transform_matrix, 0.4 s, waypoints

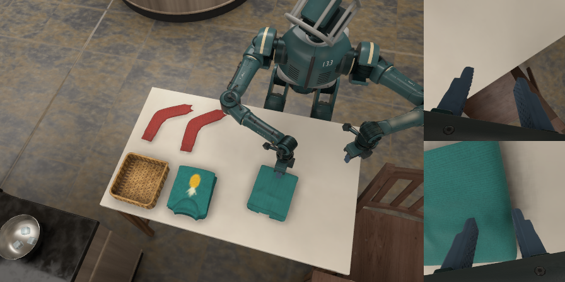R 521 -28 52, 13 -1 -99, -99 10 -13, 42. L 434 241 164, 0 0 -100, -64 76 0, 50. Base. Camera 1095 -58 1407, -42 -20 -88, -28 96 -8
right matrix: -0.095 -0.987 0.126 0.521 -0.995 0.095 -0.007 -0.028 -0.005 -0.127 -0.992 0.052; gripper: 0.042
left matrix: -0.764 -0.645 -0.003 0.434 -0.645 0.764 0.004 0.241 0.000 0.004 -1.000 0.164; gripper: 0.050
base: 0.000 0.000 0.000

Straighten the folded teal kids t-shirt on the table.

right matrix: -0.095 -0.986 0.135 0.521 -0.995 0.095 -0.007 -0.028 -0.006 -0.135 -0.991 0.022
left matrix: -0.764 -0.645 -0.003 0.434 -0.645 0.764 0.003 0.240 0.000 0.004 -1.000 0.164
